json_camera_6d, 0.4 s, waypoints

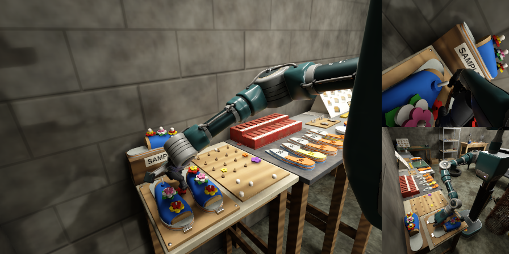R -50 206 632, 27 83 49, -62 -24 75, 30, tips 16 16 107, 16 77 107, 6 44 74, -10 40 66, -22 39 59. Base. Camera 419, -10 -94 -32
{"arm": {"position": [-0.050, 0.206, 0.632], "rotation": [-0.735, 0.507, -0.450, -0.621, -0.236, 0.747], "gripper": 0.030, "thumb": [0.016, 0.016, 0.107], "index": [0.016, 0.077, 0.107], "middle": [0.006, 0.044, 0.074], "ring": [-0.010, 0.040, 0.066], "little": [-0.022, 0.039, 0.059]}, "base": [0.000, 0.000, 0.000]}

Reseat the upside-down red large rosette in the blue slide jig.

{"arm": {"position": [-0.049, 0.217, 0.635], "rotation": [-0.735, 0.507, -0.449, -0.620, -0.236, 0.748], "gripper": 0.030, "thumb": [0.015, 0.016, 0.107], "index": [0.016, 0.077, 0.107], "middle": [0.006, 0.044, 0.074], "ring": [-0.010, 0.040, 0.066], "little": [-0.021, 0.039, 0.059]}, "base": [0.000, 0.000, 0.000]}
